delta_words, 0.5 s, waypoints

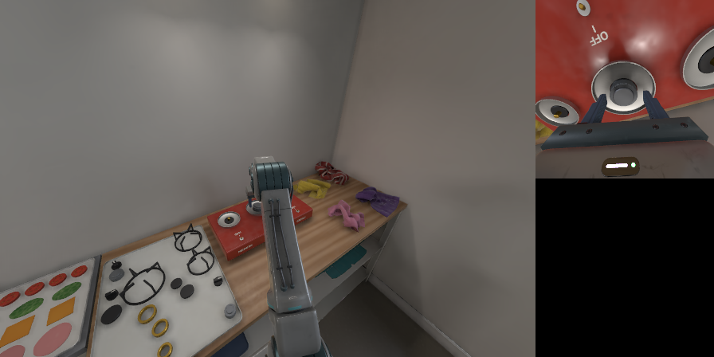R -56 604 752, -5 98 17, -96 0 -29, 65. Base. Camera 711, 0 51 86, 100 0 0

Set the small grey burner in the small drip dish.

R left 20 up 10 near 100 tipaway 2 cw 19 B500500501
